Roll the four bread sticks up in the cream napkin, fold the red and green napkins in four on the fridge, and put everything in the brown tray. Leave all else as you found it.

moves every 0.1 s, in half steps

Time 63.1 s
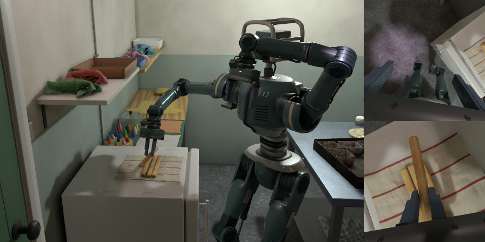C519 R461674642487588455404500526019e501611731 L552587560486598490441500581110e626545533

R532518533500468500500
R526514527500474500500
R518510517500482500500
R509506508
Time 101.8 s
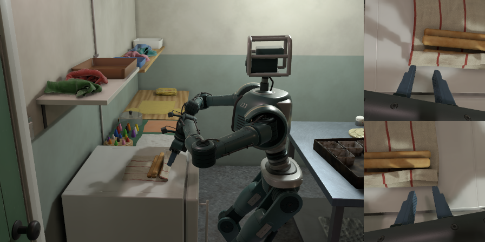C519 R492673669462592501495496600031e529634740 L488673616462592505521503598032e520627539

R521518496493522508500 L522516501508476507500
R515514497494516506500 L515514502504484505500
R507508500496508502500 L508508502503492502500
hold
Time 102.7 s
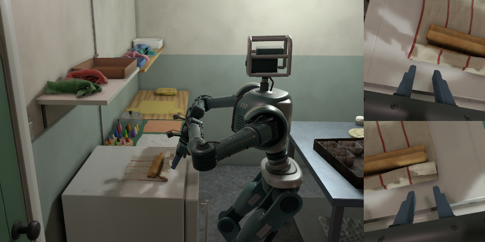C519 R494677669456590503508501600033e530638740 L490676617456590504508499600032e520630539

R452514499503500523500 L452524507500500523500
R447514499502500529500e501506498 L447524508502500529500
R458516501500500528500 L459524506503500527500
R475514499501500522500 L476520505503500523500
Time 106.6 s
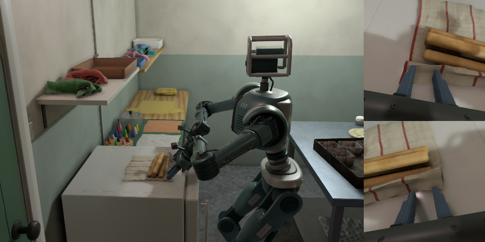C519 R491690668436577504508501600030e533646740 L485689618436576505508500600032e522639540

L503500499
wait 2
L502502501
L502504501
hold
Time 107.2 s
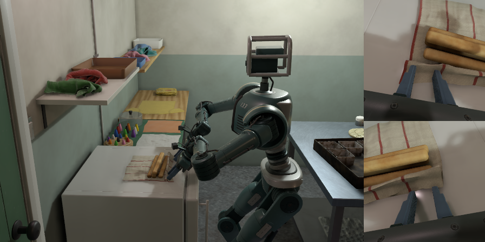C519 R491690668436577504508501600030e533646740 L485689618435576505508500600032e522640540

R501500498 L501504498
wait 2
R500498500 L503504499
R500496500 L507504500
R500492500501500498500 L510504499
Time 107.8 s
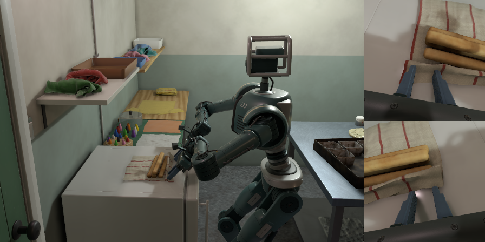C519 R491690668436577504508501600030e533646740 L486689618435576505508500600032e522640540

R500490500499500497500 L513504498
R500490500499500497500 L513504498
R502492501500500496500 L513504498
R500492500 L513504498
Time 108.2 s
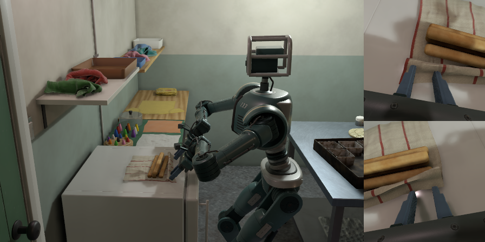C519 R491688668438578505508500600030e532645740 L488689618435576505508500600032e522640539

R500492500499500497500 L513504498
R500492500499500497500 L513504498
R500490500500500496500 L514504496
R500490500 L514504496
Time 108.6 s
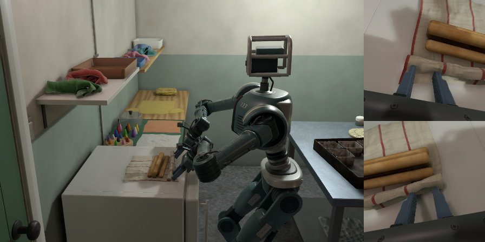C519 R492686668440580504508500600030e532644740 L491689617435576506508499600032e523641539

R500492500499500497500 L513504498
R500494500 L510504499
R500496500 L507504500
R500498500501500498500
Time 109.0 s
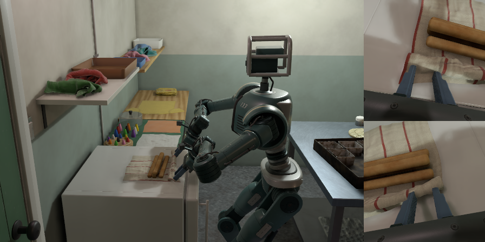C519 R492685668441581504508501600030e532643740 L493689617435576506508499600032e523642539

hold
hold
hold
R497502501499498502500 L501500498
R496504500500496504500 L501498498499498497500
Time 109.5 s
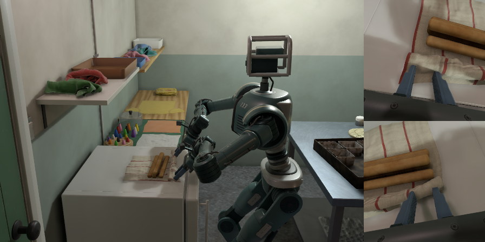C519 R491684668441581504507501600030e532643740 L493689617435576506508499600032e523642539

R493508500500494507500 L498494499500494500500
R491510499500492507500 L497492501500494500500
R494510499501494505500 L497496501500492500500e490494508
R496512500500494504500 L494498499500488500500
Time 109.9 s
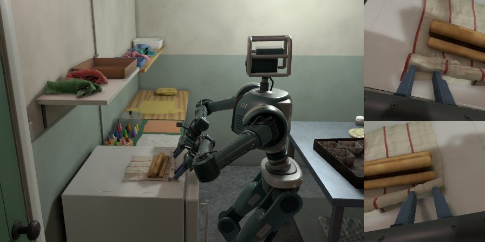C519 R490686668437578501502500600030e533644741 L493688617436577502503499600032e522641541

R496512500500494504500 L493500500500488500500
R497512501 L495500501500490500500
R498510499 L497502501500494500500
R500510500
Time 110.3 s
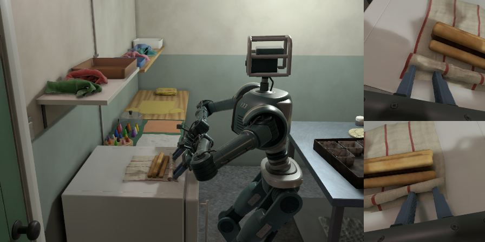C519 R489689668436577500500500600030e534645742 L491688617436577498496499600032e520642543

R501510498 L498506499
R502510501 L500508500
L500508500
R500504500 L500504500
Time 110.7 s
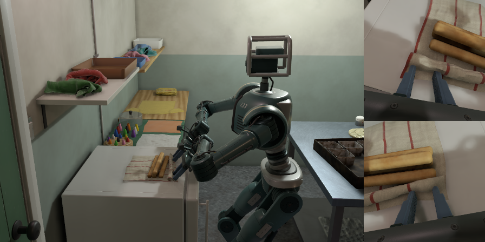C519 R489691668436577500500500600030e535646742 L491689617436576498496499600032e521642543

hold
hold
R501502498500498500497 L500504500500500500497
R502502497500498500495 L501504503500500500492
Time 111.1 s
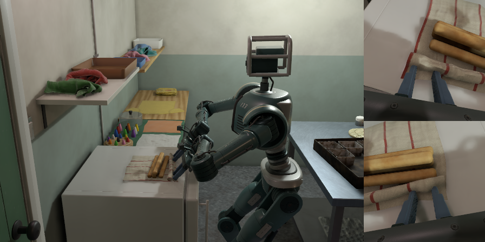C519 R490691668435576499499500600025e535646742 L491689617435576498496499600025e521642543

Re497494498
R502502497498500499497 L501504503499500497497
R500502496 L501504503
R500502496501500498497 L500504504500500500497
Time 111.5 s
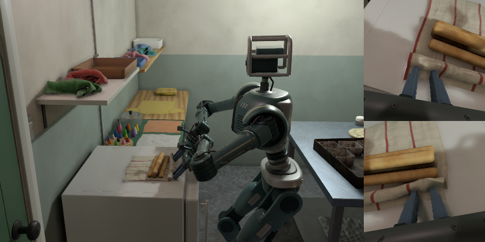C519 R490691667435576499499501600019e534646742 L491689618436576497496500600018e520643544

R502502497
R502502497500500500496 L501504503501500498497
R500502496 L501504503
R500502496498500499497 L500504504500500500497
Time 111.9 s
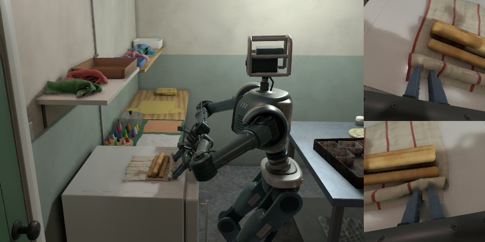C519 R490691666435576499499500600012e534646741 L491689618435576498495499600012e520643544

hold
R502502497500500500497 L501504503499500497497
L501504503
R500502496500500500497 L501504503500500500497
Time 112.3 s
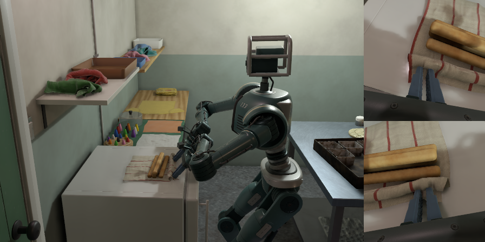C519 R490691666435576499499500600005e533646740 L491689619436576497495500600004e520643545

L500504504
R499502497 L501504503501500498504
R501502498 L501504503
R502502497499500497495 L500504504500500500495
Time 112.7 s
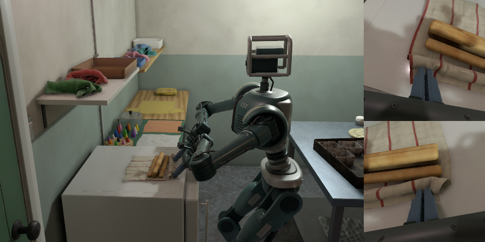C519 R491691665435576499499500600002e533646740 L491689620435576498495499600003e519643546

hold
R499502497500500500500 L501504503
R499502497
L499504502499502497500
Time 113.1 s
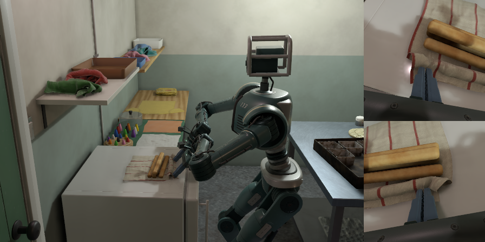C519 R491691664435576499499500600002e533647739 L491689620435576497495499600002e519644547

hold
L500504500
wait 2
R509500501501502498500 L503500499501502498500
R519494499499506497500 L507496500501506498500
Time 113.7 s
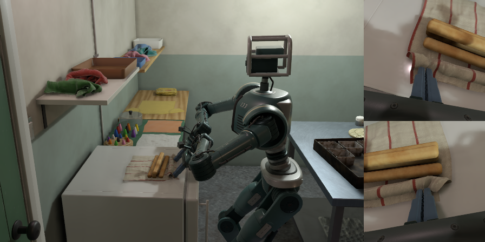C519 R492691664436577500500500600002e533647739 L492689620436577499497499600002e519643546

R529488498499508497500 L510490499499512497500
R531482499499510497500 L510482499499514497500
R523480500500512496500 L507478500500514496500
R513478501501510494500 L503476502501514494500
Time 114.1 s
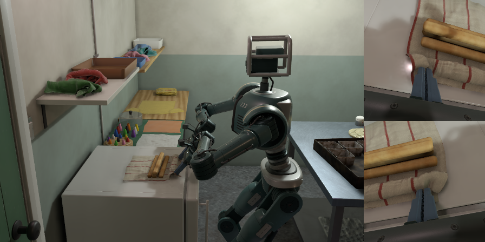C519 R498687664438579505508500600002e532648737 L494685620438579505507499600002e520641543

R506474501499506490500e488484493 L500474500499508490500
R501472503499502486500 L497472501499502486500
R495470501498500483500 L495470501498500483500e490468501
R490470501498500483500 L491470499498500483500
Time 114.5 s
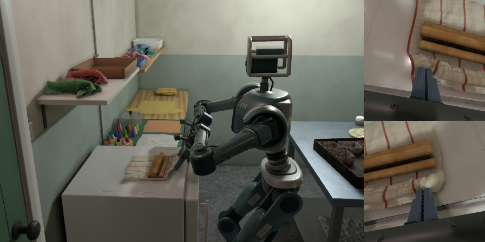C519 R498681664447585504509501600002e529644736 L493679620447585506509499600002e519635542

R488470500498500483500 L490470501498500483500
R487472502498500483500 L487474502497500482500
R485476503499500481500 L485476503498500480500
R482478503499500481500 L482476503499500481500
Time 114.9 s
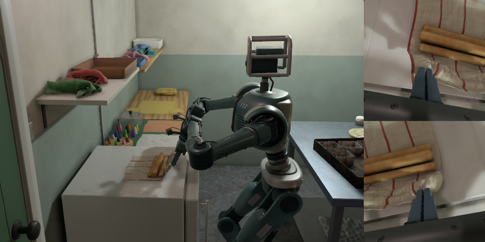C519 R495675665459591504510500600002e528640735 L490674620459591504509499600002e517631543

R478478501498500483500 L478478501499500481500
R476480502497500482500 L476480502498500483500
R473484503498500480500 L475484504498500483500
R473490503499500481500 L475488504498502480500
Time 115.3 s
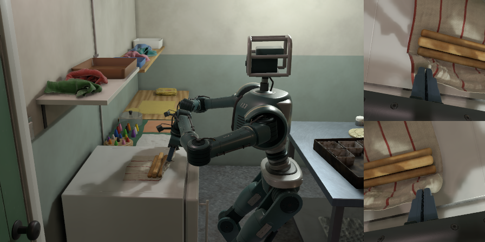C519 R489671665473596502510501600002e526637733 L485670621472596503509499600002e516628546

R473494503499500481500 L474494501498502480500
R473496503498500483500 L474498501498500483500
R473498503499500481500 L471498502498498483500
R471500502498498480500e488476486 L470498503498500480500
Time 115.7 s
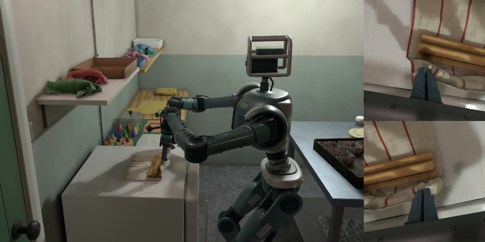C519 R484670666487599501510500600002e523635730 L479669621487599502509499600002e513627550

R470500503498500480500e486466485 L470498503498500480500
R470500503499500481500e488476481 L471500502498500480500
R473502503499500481500 L473502503498500480500
R475504504498500480500 L473504503498500480500
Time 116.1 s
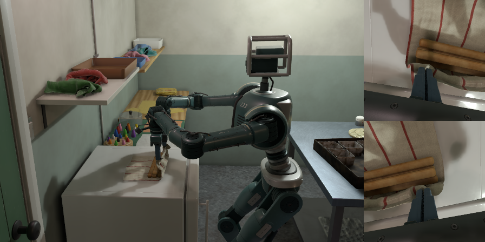C519 R477670666502600500510500600002e521630725 L473669622502600500509499600002e510626557

R476506502498500480500 L475506504499500481500
R474510501498500480500 L476510502498500480500
R476516502499500481500 L476516502498500480500
R477518503499500481500 L476518502497500482500
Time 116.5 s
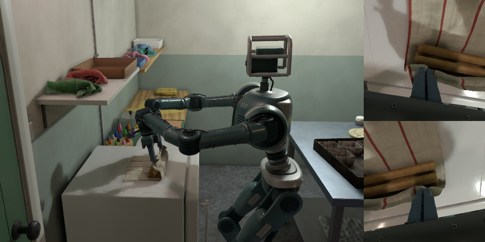C519 R472673667517598498510500600002e518630718 L467672623518598499509499600002e508626566

R482516503499500486500 L483516502499500486500
R487510502499500490500 L490512501499500490500
L496506500
R498502499
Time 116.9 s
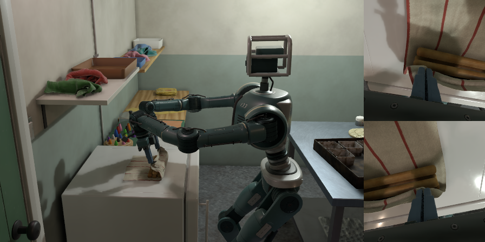C519 R470675667524597497510500600002e517630713 L465674623524597498509499600002e507627572

R500502500500500500500
hold
R500500500
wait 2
R496502500499500497500 L496502500499502497500
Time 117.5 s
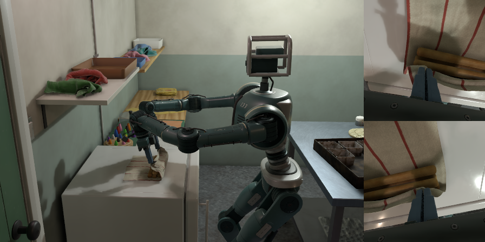C519 R470675667524597497510500600002e517630713 L465674623523597498509499600002e507627572

R493506500500500496500 L492506502500502496500
R490510501500500496500 L489510503499500495500
R487512502500500496500 L488512500499500495500
R488512500500500493500 L488512500499500495500
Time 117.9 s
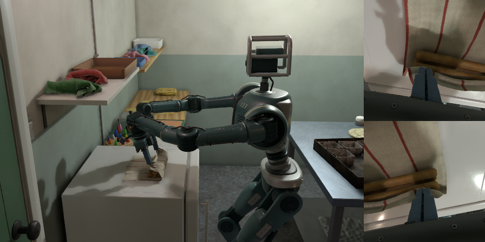C519 R468677667527596497510500600002e516630709 L463675623527596498510500600002e506627576

R488514500500500493500 L487514502500500493500
R488514500499500495500 L487514502
R489514503500500496500 L490514501500500496500
R490514501 L491516499500500496500
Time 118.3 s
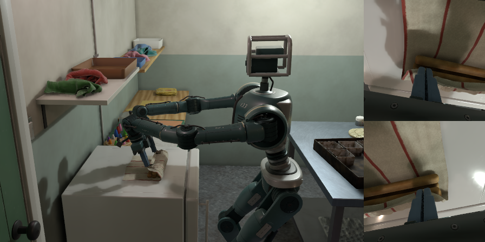C519 R465679668532595496510501599002e515629702 L461678623532595498510499600002e506627582

R490516501501498498500 L490516501499500497500
R490518501499500497500 L489516503498500499500
R491516499499500497500 L490514501
R493512500 L493512500
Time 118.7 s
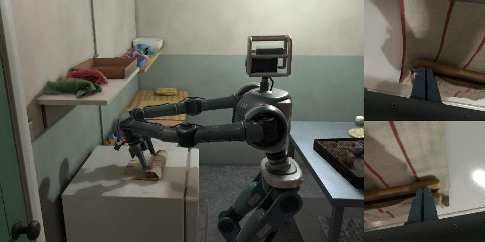C519 R464683668534594496510501600002e515629696 L459682623533594497510500600002e506628588

R495508501 L496510500500500500500
R497504501
hold
hold
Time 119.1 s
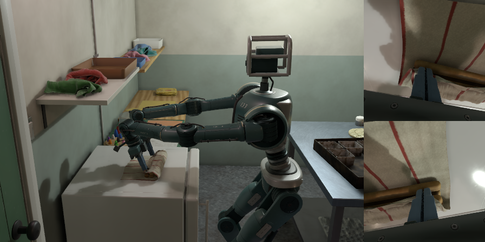C519 R463684668534594496510500600002e515629695 L458683623533594497510500600002e506628590

hold
R500504500 L500504500
R500508500 L500506500
R501510498501500503500 L500510500502500501500
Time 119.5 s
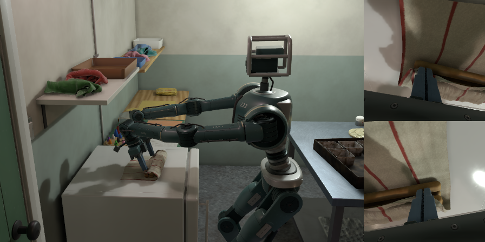C519 R463685668534594496510500600002e515630695 L458683623533594497510500600002e506628590

R501508498 L500508500501500503500
R502506501 L500506500
hold
hold
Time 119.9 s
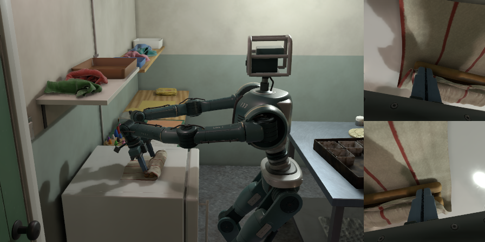C519 R463686668532595497509500600002e515631696 L458684623532595497509500600002e506629589

R498502499
hold
hold
R499502502500500500510
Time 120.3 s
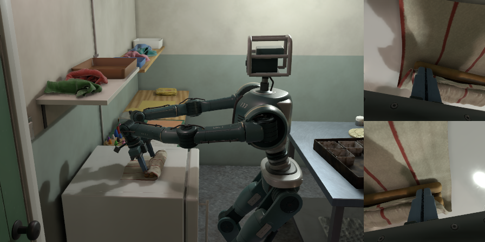C519 R463686668533595497510500600002e515631696 L458684623532595497509500600002e506629589

R500502504500500500507
R500500507
R500500507500500500504
R500500507
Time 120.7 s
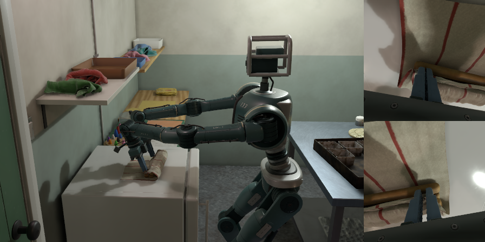C519 R463686669533595497510500600012e515631698 L458684623532595497509500600002e506629589

R499500506500500500506
R500500504
R500500504500500500505
R501500505
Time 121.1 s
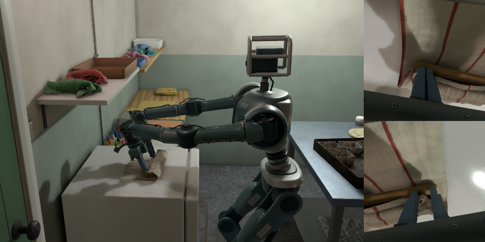C519 R463686670532595497510500600023e515631699 L458684623532595497509500600002e506629589

R500502504500500500504
R500502504
R498502503499500502500
R494502503500500504500
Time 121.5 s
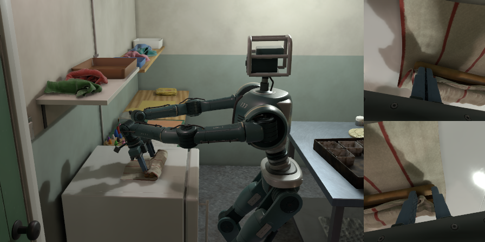C519 R463686671532595497510500600027e515632700 L458684623532595497509500600002e506629589

R489504503499500509500
R485504503501500510500
R484504504501500510500
R483502502502500513500
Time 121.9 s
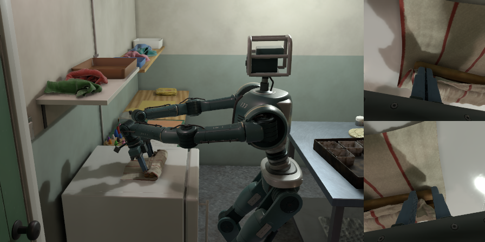C519 R460687672526597497509501600027e515632702 L458684623532595497509500600002e506629589

R483500502502500513500
R483494502502500513500
R485484503501500514500
R487482502500500512500
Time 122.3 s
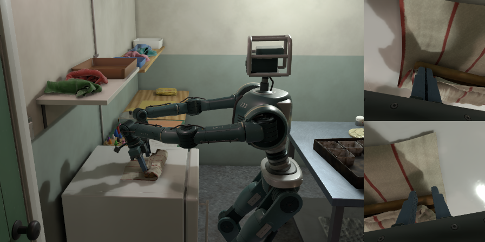C519 R457685672516599498509500600027e516631705 L458684623532595497509500600002e506629589

R493486500500500507500
R496494500500500504500
hold
R500500500
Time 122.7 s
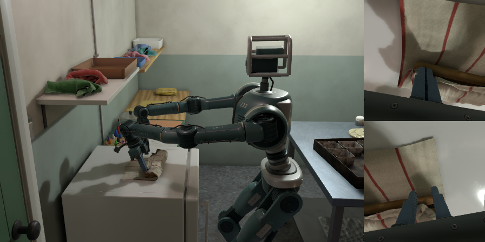C519 R456683672512599498509500600027e516631707 L458684623532595497509500600002e506629589

hold
hold
hold
L501502498500500500510
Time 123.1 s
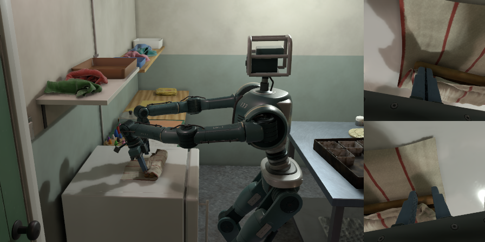C519 R456683672512599498509501600027e516631707 L458684623532595497509500600002e506629589

L499502497500500500507
L500500496
L500498496500500500505
L500498493
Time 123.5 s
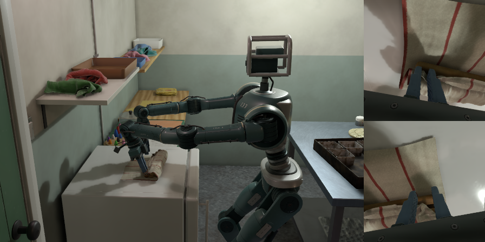C519 R456683672512599498509501600027e516631707 L458684622532595497509500600013e506629587

L500500493500500500505
L499500495
L499500495500500500505
L500498496
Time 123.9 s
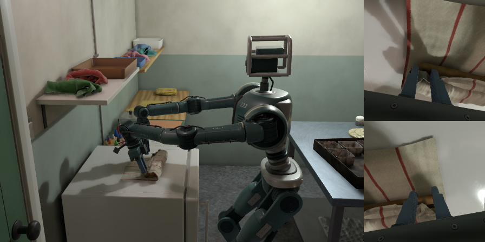C519 R456683672512599498509501600027e516631707 L458684621532595497509500600022e506629586

L500498496500500500505
L499500497
L498500496
L495502497501500505500
